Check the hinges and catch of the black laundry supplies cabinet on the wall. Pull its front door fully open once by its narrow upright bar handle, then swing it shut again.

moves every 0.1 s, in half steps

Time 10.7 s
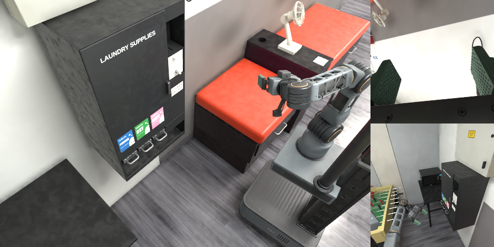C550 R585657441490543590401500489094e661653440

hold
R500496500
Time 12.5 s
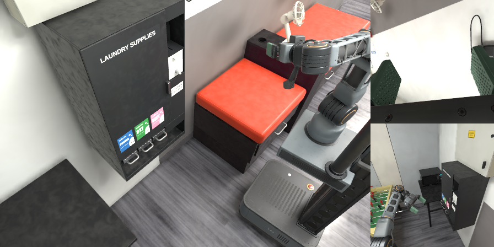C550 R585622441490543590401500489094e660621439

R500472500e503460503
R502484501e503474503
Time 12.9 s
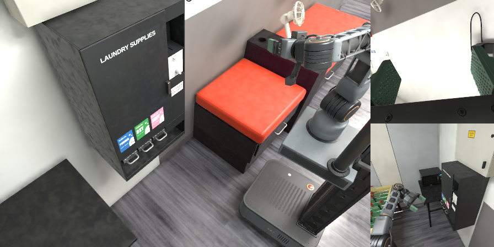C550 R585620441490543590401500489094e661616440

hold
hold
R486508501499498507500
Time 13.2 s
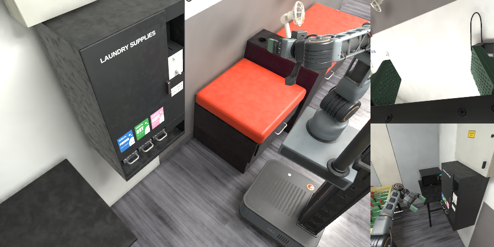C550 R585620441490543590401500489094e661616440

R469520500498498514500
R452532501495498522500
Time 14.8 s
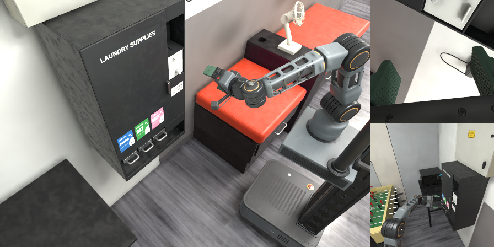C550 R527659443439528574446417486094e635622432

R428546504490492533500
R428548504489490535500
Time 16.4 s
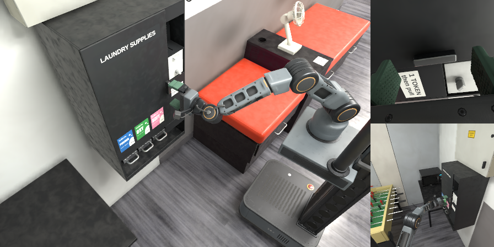C550 R487682448420501560499400500094e604646431

R453498521502500501460
R467498517502500501460
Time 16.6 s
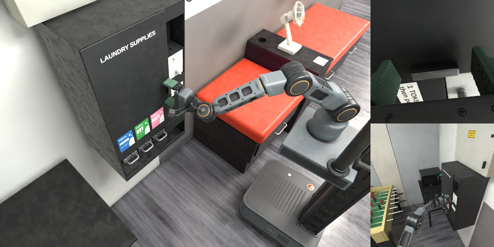C550 R482681451420500560500400500094e601651432

R482500511500500500460
R493498505
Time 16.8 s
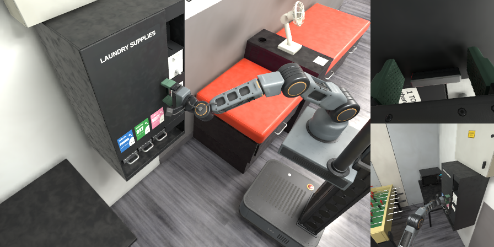C550 R481681452420500560500400500080e599653433

R499498502500500500460
R500500500500500500460
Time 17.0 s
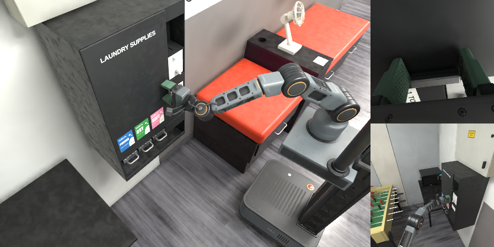C550 R481681452420500560500400500066e599653433

R500500500500500500460
R500500500500500500490
R500500500500500500490
R500500500500500500490
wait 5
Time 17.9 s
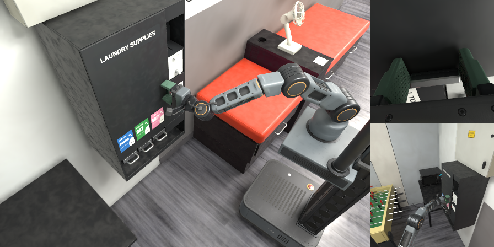C550 R481681452420500560500400500066e599653433

R506500492500498500500
R514500486500496500500
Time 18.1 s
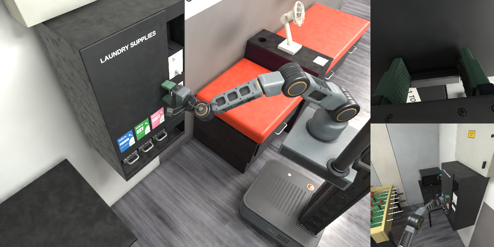C550 R481681451420500560500400500066e600652433

R526500472500492500500
R535500459500490500500
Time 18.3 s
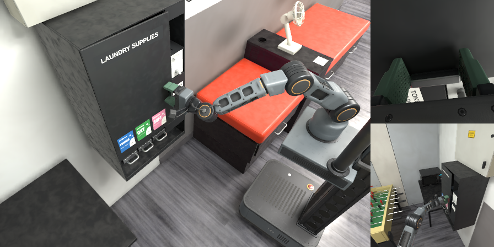C550 R485681447418500557500400500066e601650432

R541500446501488498500
R544500435501484498500
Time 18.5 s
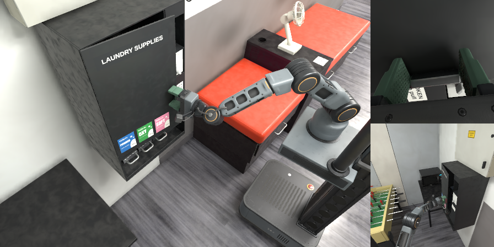C550 R489681441416500553500400500066e605646430

R548500422501482498500
R547500411501480498500
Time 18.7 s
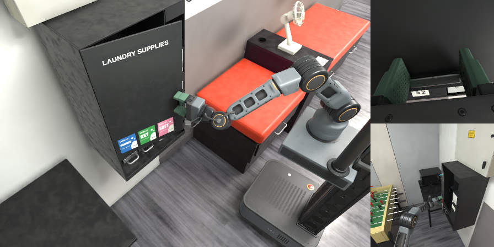C550 R495681432412500548500400500066e609641428

R542500404501480498500
R536500402501480498500
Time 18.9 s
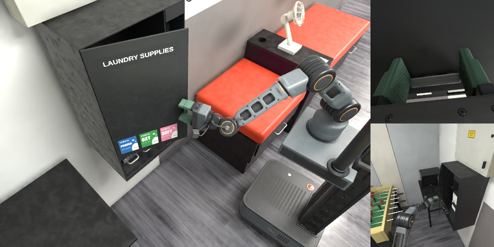C550 R499681421409500541500400500066e613639425

R529500398500480500500
R521502395500480500500
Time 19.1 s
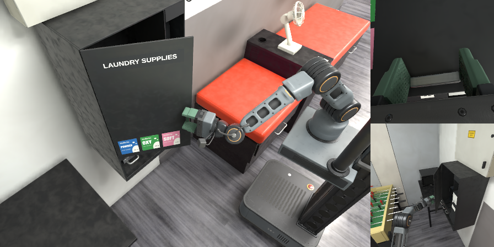C550 R502681410406500535500400500066e615638422

R513502395501480498500
R506502395501478498506
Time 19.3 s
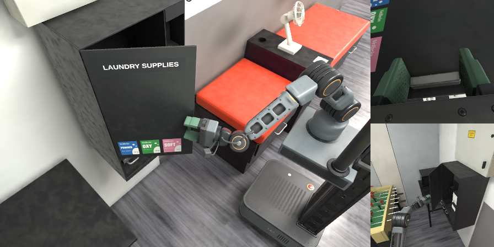C550 R503681399404500529500400500066e616638418

R497502392501478498500
R490502392501478498500
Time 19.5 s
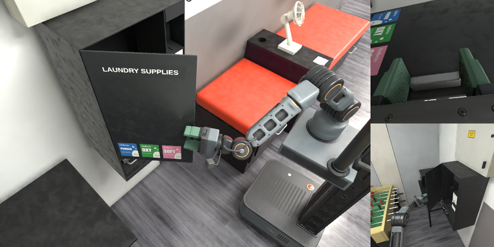C550 R502681387402500521500400500066e616640414

R481502392501478498500
R475502397501480498500
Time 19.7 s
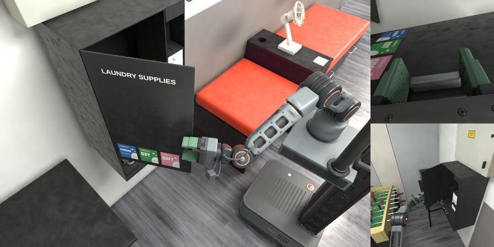C550 R500681375401500513500400500066e614644410

R466502401501480498500
R461504404503480500500
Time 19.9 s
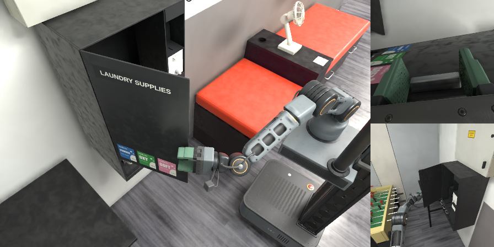C550 R496681364400500507500400500066e612650406

R457504408503480500500
R458504420501484498500
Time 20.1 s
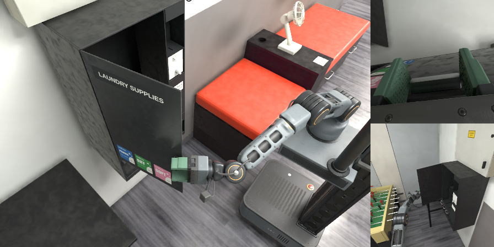C550 R491681355400500501500400500066e609657402

R462504434501486498500
R467504443501484498500
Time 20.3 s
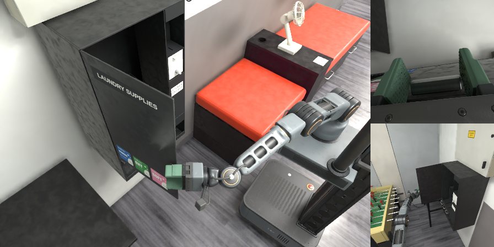C550 R487681349400500498500400500066e606667399

R477504459
R486504473501490498528
